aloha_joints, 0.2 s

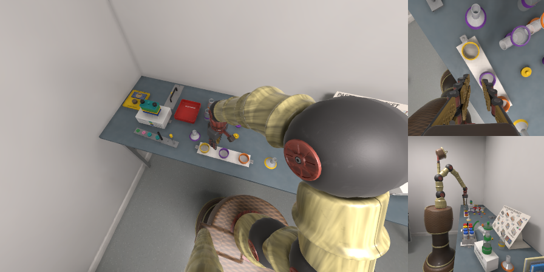R joints -36 -4 37 107 -1 39 -27, 385 258 166, 0 -1 -100, 90 -44 1, 26. Torso joints 283. Base. Camera 37 214 895, 45 14 -88, 30 -95 0
[-0.635, -0.064, 0.652, 1.874, -0.017, 0.684, -0.469, 0.20, 0.283, 0.000, 0.000, 0.000]

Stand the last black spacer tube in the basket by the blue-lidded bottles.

[-0.734, 0.011, 0.633, 1.787, 0.001, 0.708, -0.385, 0.20, 0.283, 0.000, 0.000, 0.000]
